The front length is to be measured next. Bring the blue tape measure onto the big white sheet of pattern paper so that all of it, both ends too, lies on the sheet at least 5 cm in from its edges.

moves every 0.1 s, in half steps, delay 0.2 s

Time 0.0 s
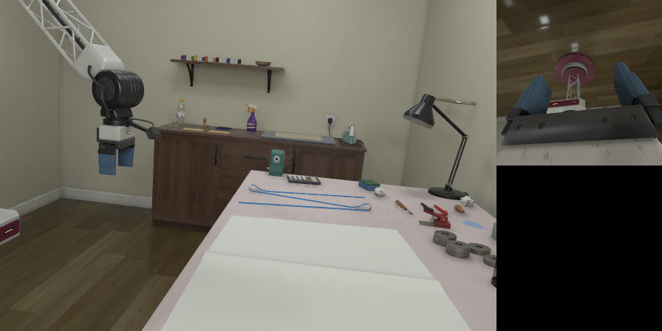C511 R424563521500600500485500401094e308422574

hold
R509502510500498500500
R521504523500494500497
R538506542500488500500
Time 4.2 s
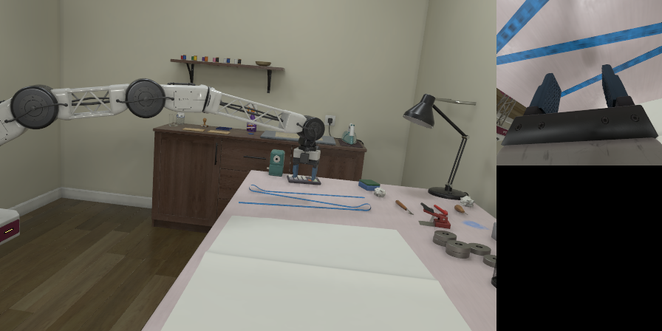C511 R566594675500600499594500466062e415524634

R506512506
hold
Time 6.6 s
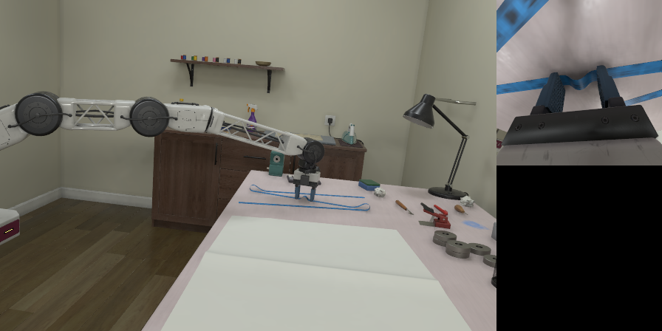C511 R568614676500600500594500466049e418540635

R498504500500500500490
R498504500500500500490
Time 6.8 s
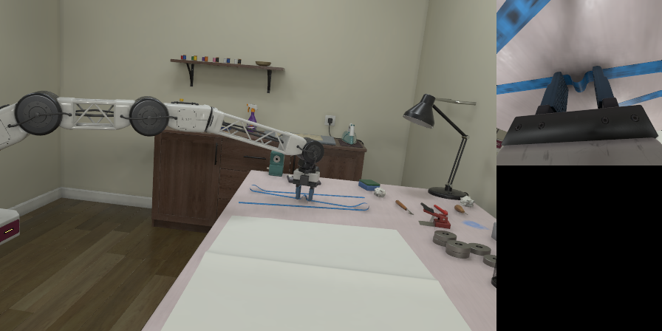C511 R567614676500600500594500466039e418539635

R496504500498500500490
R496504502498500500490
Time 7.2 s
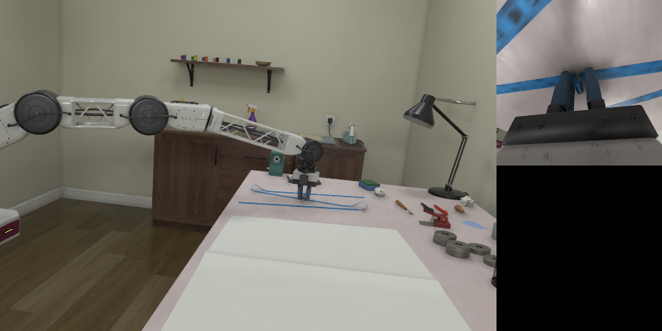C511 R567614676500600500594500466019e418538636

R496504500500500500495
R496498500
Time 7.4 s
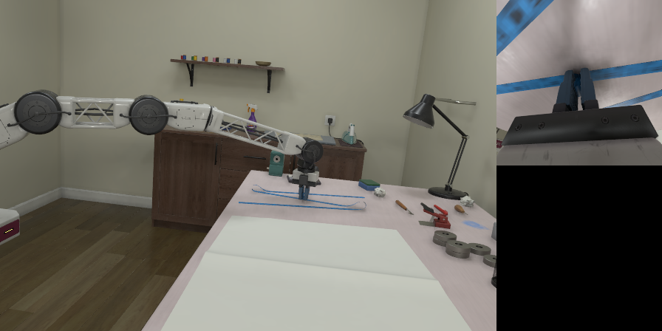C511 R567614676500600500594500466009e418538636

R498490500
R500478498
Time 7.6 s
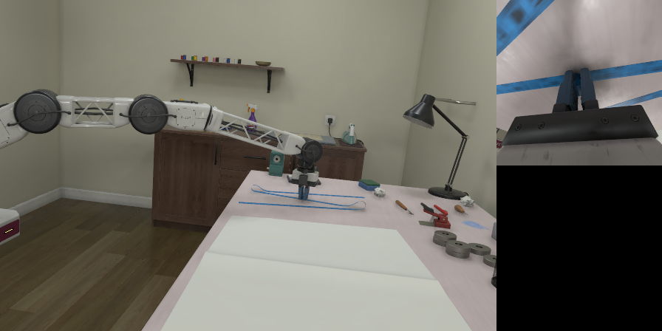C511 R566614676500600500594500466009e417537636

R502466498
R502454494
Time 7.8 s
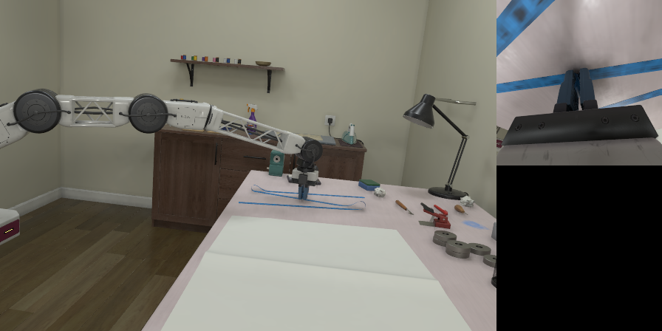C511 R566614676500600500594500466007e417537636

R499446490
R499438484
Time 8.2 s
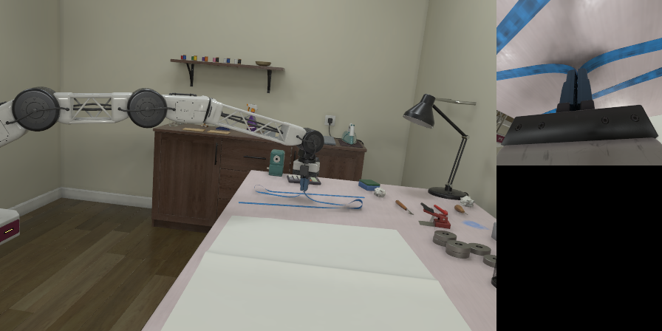C511 R566603674500600500594499466002e416532635

R499460480
R499480488
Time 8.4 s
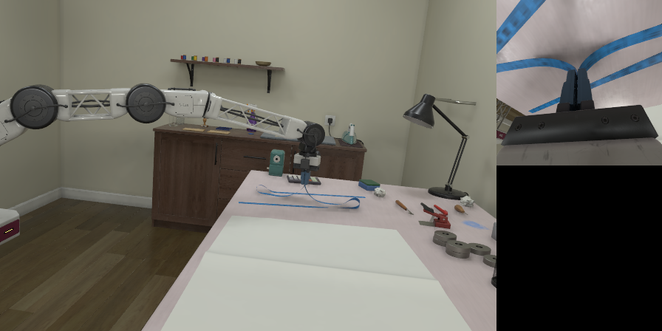C511 R566596672500600500594500466002e416528633

R500494496
hold
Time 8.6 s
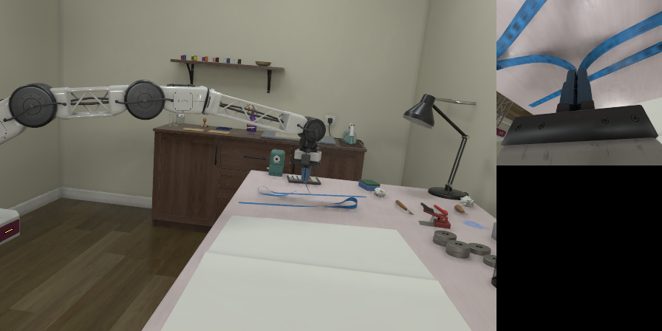C511 R566593670501600500594499467002e415525632

hold
hold
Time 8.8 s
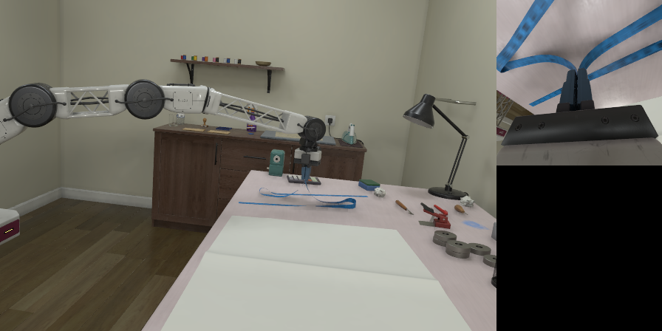C511 R566592670500600500594500466002e415525632

hold
R497488484500504500500
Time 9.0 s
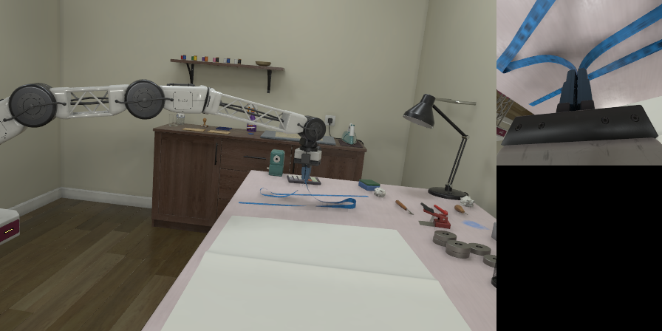C511 R566592670500600500594500466002e415525632

R494472464500510500500
R493454442500516500500
R490444428500520500500
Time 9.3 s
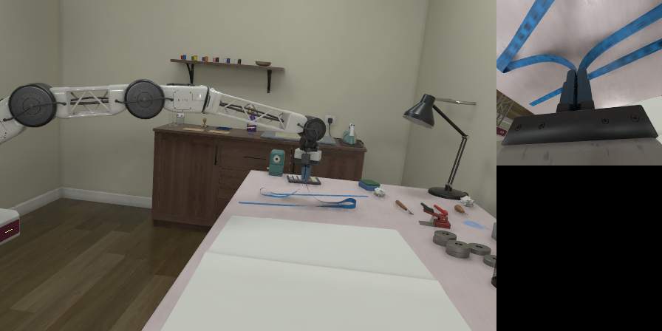C511 R565592669500600500594500465002e415524631

R489436418500522500500e479448455
R487432415500524500500
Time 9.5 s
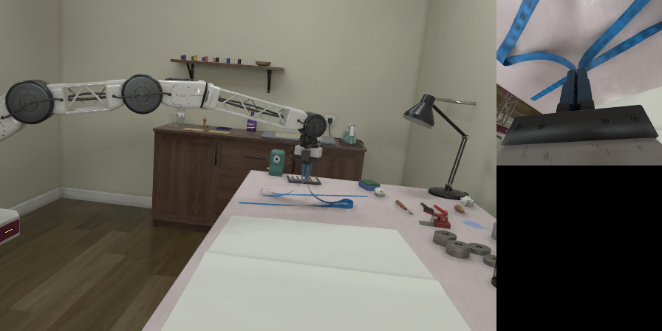C511 R565587663500600500592500460002e413519628

R487434411500524502500
R487430413500524500500
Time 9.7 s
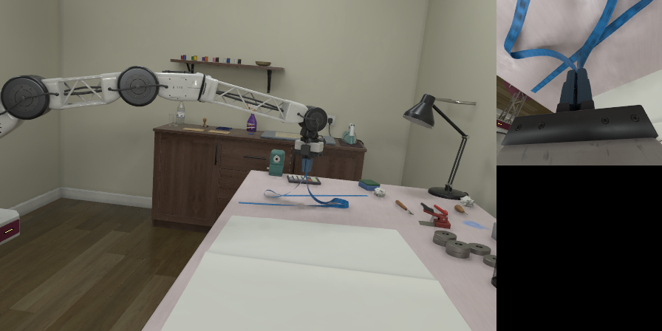C511 R564580654501600500588499453002e411513624

R489432410500526500500
R487432413500524500500
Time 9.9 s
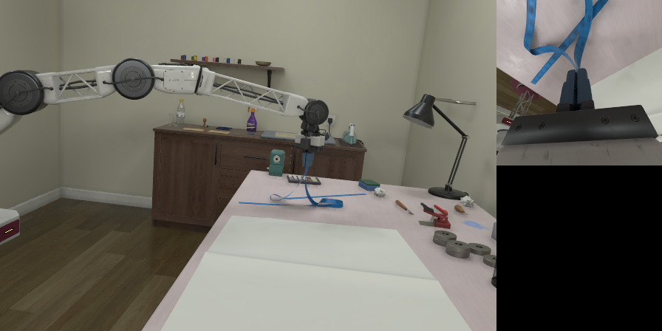C511 R562573645500600500583500445002e409507619

R487434411500524500500
R487436411500524500500
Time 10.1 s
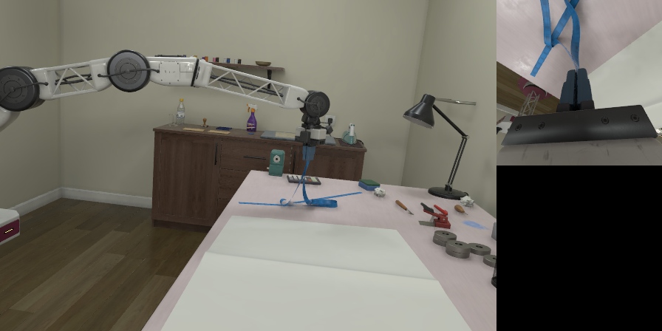C511 R561565635500600500578500437002e406501614

R487440407498524500500
R487440407498524500500
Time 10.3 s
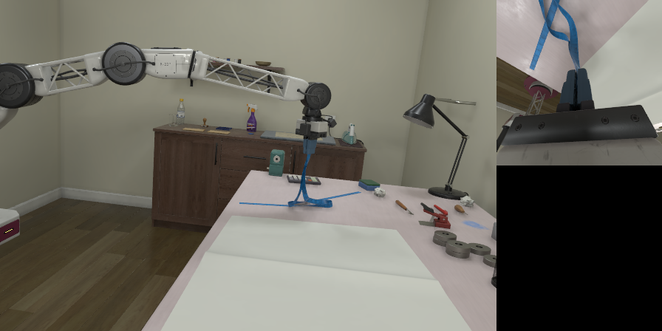C511 R559558625501600500572500430002e404496609

R486444405500522500500
R486446405500522498500
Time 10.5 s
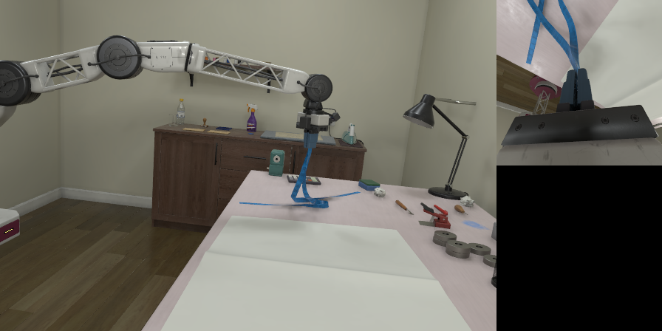C511 R558552615501600500565499424002e402492604

R486450403498522498500
R486452401498520498500
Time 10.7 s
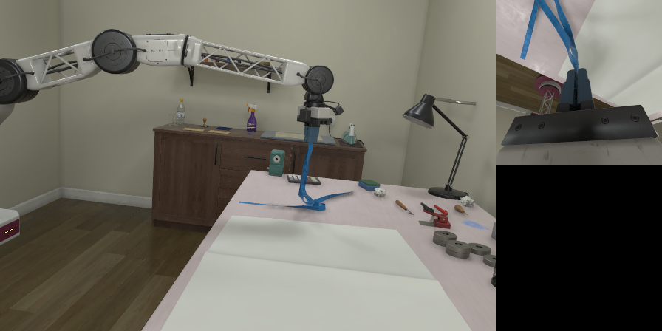C511 R556545605501600500559499419002e400488599

R486456399498520498500
R486458397498520498500
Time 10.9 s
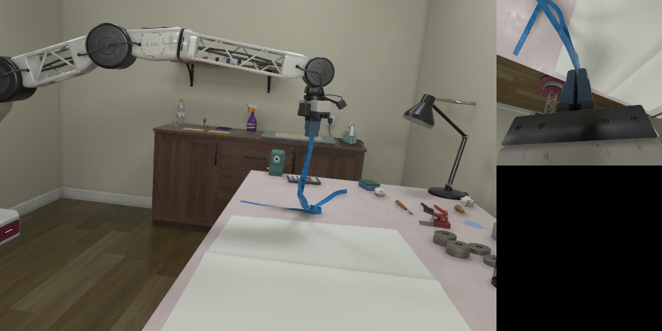C511 R555540594502600499552498414002e398485594

R486462397498518496500e483488455
R486464393498518496500
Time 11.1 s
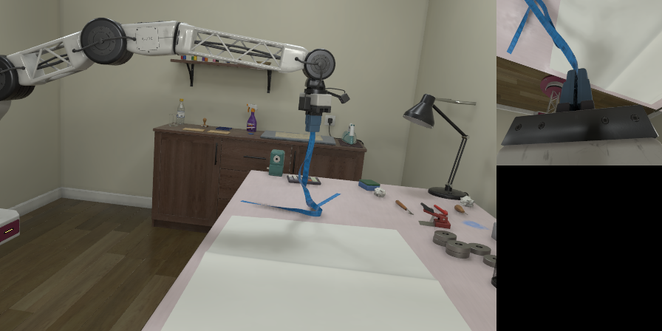C511 R554535583502600499545498411002e396482589

R486468395498518496500
R486472393498516496500
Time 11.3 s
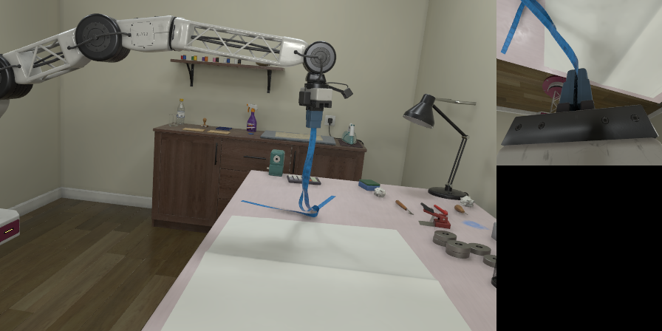C511 R552531572503600498539497408002e394480584

R486474393498516494500
R486480393498514494500
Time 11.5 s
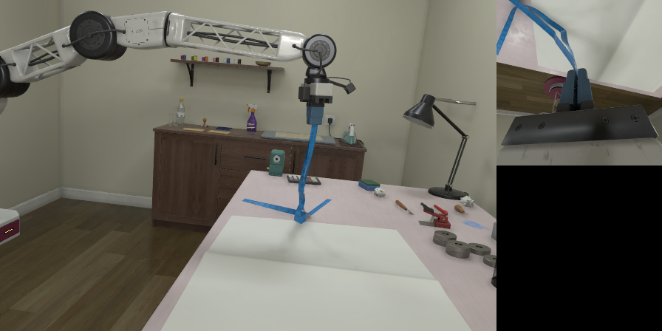C511 R551528561505600497532496405002e393479579

R484480391498514494500
R484484389498514494500
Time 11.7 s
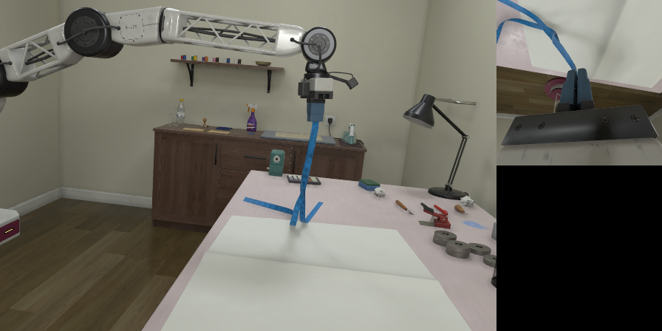C511 R549525549506600496527494404002e391478574

R486488391498512494500
R486494389498512494500
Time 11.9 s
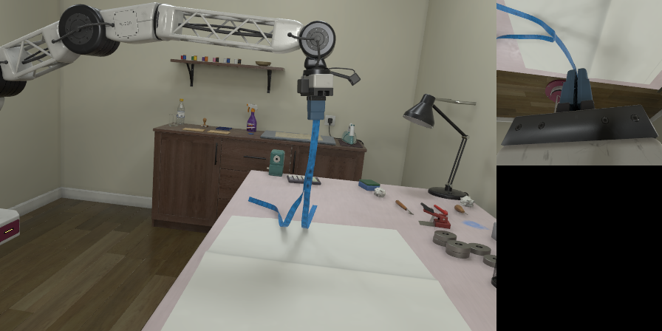C511 R547522537508600495521493403002e390477569

R486496389498512494500
R486496389498510492500
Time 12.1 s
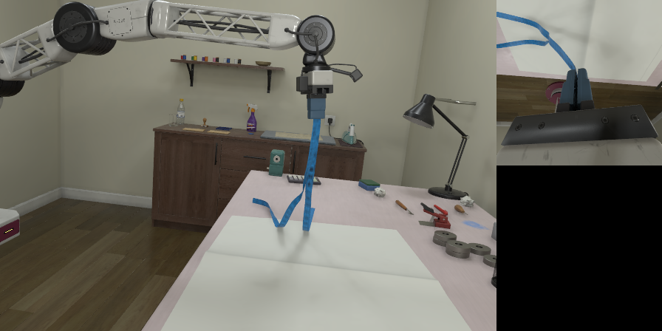C511 R546521525510599494517492402002e388477564

R486498389496510492500
R484500391496510492500
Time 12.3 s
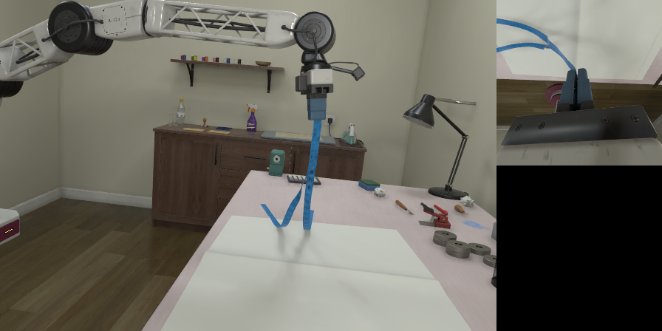C511 R544521513512599493512491401002e388477559

R484506391498508492500
R486506389498508492500e495522450
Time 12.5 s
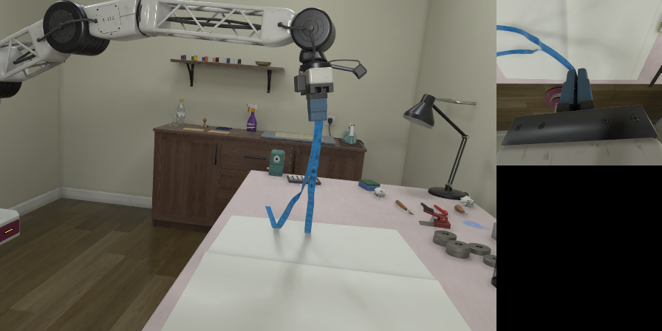C511 R543520501515599491508490401002e387477554

R486506389498508492500
R486506389496508492500
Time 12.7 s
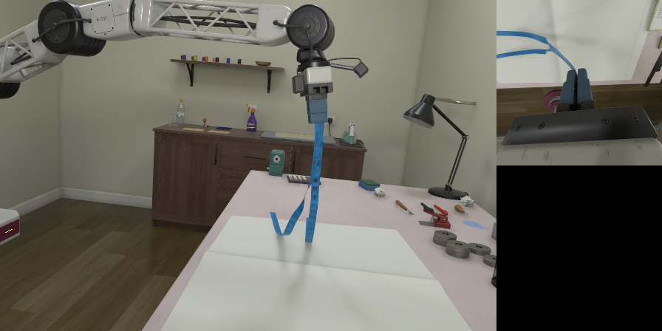C511 R541521489517598489505488401002e386478548

R486504389496508492500
R486504391498508492500
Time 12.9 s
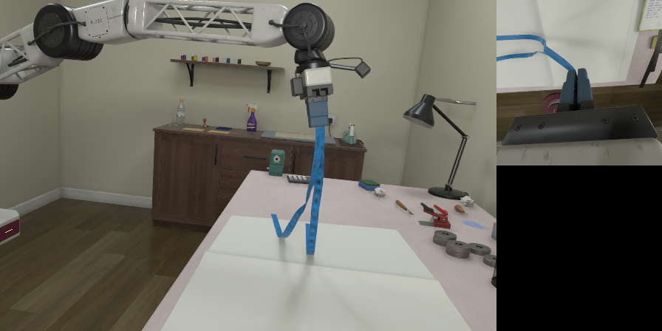C511 R539521477520597488501488401002e385481543

R484506389498510492500
R486506391498510492500
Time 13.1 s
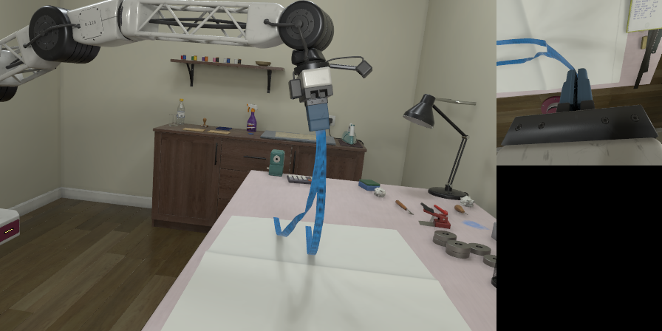C511 R538522465522597486498486401002e385484537

R486508393498508492500
R486512395498508492500
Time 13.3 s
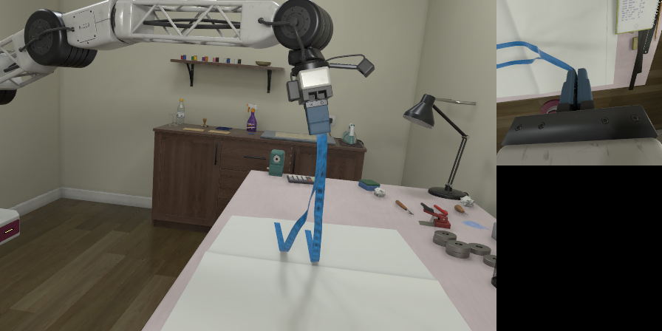C511 R537522456523596485495486401002e385487531

R489526410500508494500
R492536430500506496500
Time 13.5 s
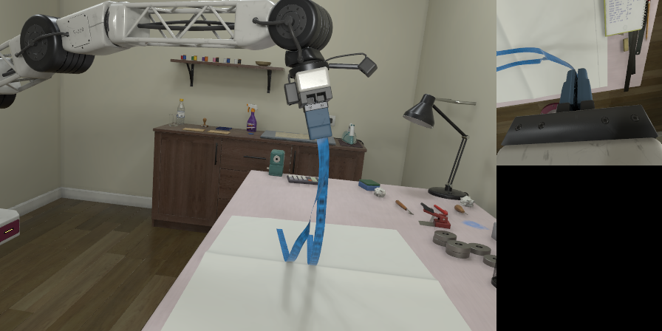C511 R535523444526595484491485401002e386491525

R496550462500506498500
R499562490502506500500
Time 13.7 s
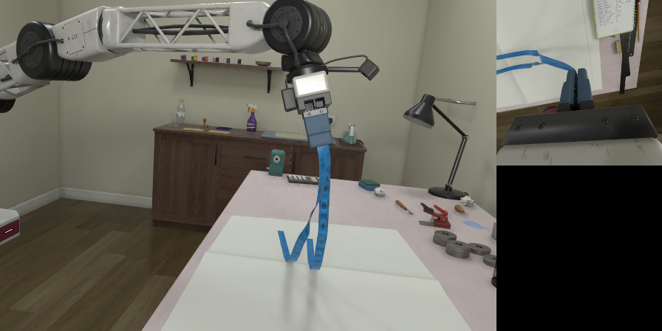C511 R533525431528594482488485402002e386495520

R505576526504504504500e503512512
R509584552504502508500
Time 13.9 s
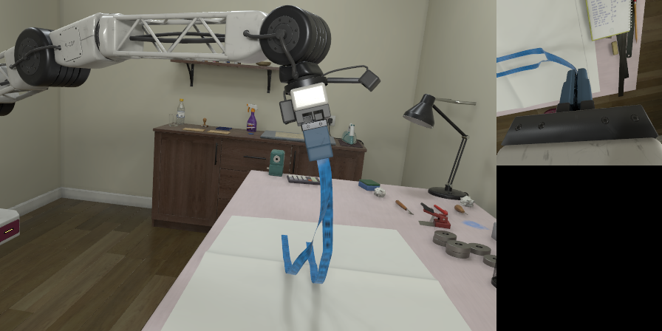C511 R533531426528594482485486402002e386498517

R512580569504500508500
R512580573506500508500
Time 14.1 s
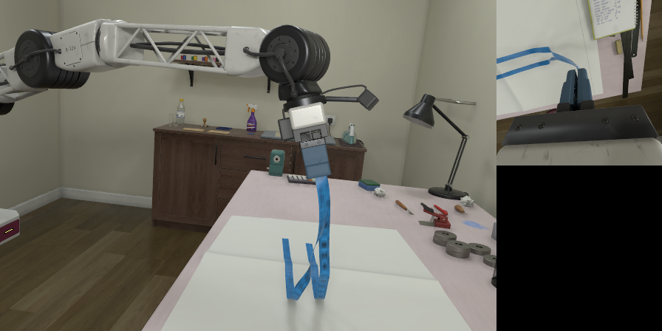C511 R533539428527595483484487402002e387499518

R513580579507500510500
R511580580505500510500
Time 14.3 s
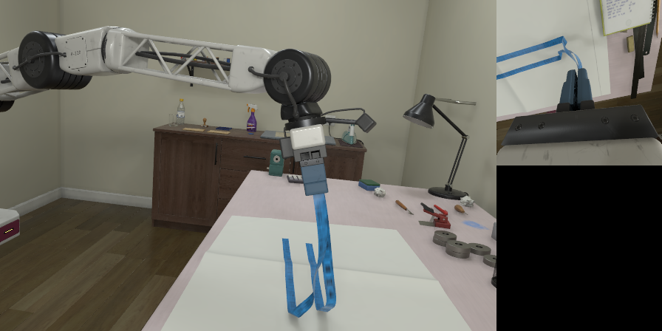C511 R534545433524596484484488402002e387499521

R511578580505500510500
R513578579507498510500
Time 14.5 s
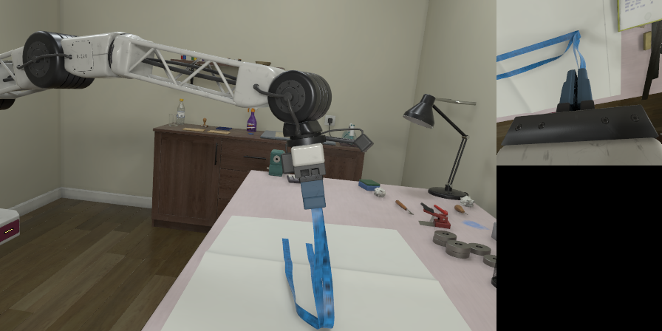C511 R536556444521597487485490402002e388499525

R512578577506498508500
R513580579506500508500
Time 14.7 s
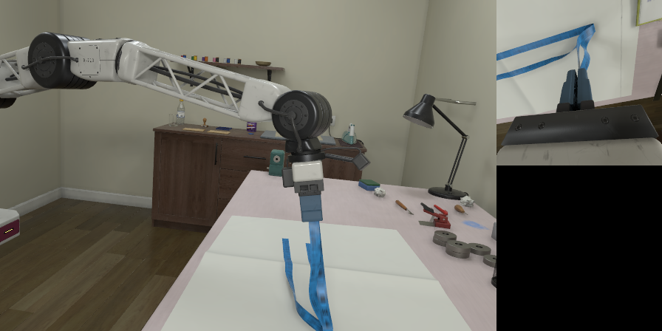C511 R537565452517598488485491402002e390499529

R513576579505500510500
R513578581505500510500
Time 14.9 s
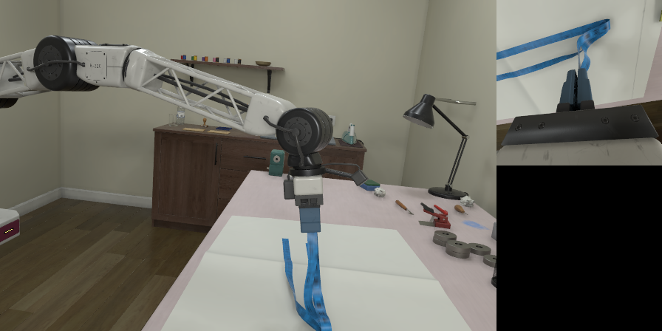C511 R538574461514599491486493401002e392501532

R513580579507500510500
R512576577506500508500
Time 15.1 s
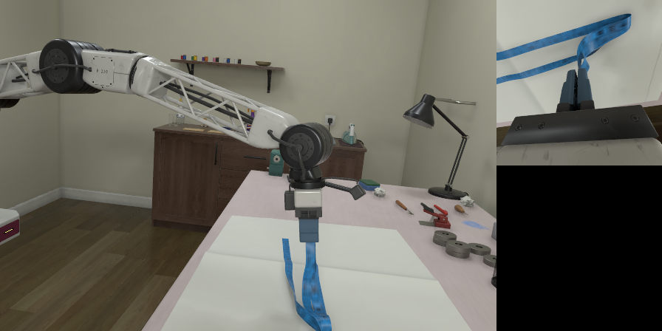C511 R540582469511599493486494401002e394502536

R510574574506498508500
R510566566506498508500
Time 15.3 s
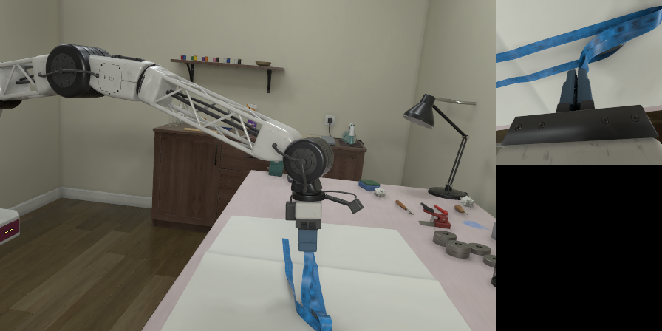C511 R541590478507600495486496401002e396505539

R509556556504500506500
R507544546502500506500
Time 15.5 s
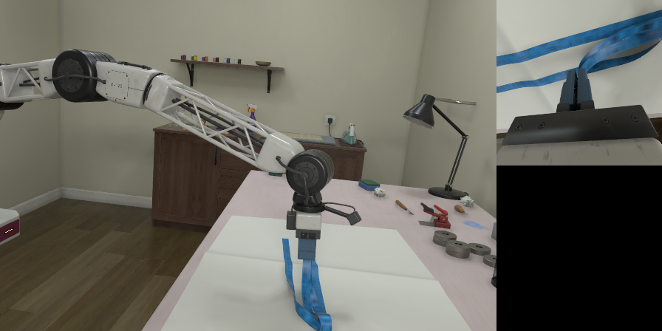C511 R542597484505600496487497401002e399508542

R506532534502500504500
R505524526502500502500
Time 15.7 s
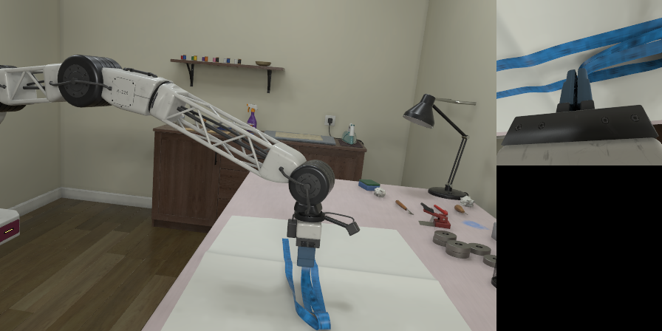C511 R543605493502600499487499401002e401511544

R503512512
hold
